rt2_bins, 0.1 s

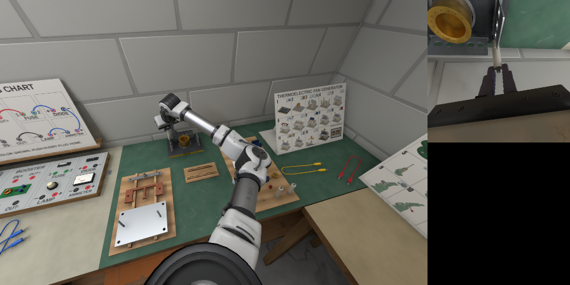R 902 124 104, 49 25 -84, -46 89 0, 15. Base. Camera 252 -12 592, 72 -11 -69, -15 -99 0

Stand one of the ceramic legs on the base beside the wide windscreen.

0 129 128 127 127 124 128 237 128 128 128
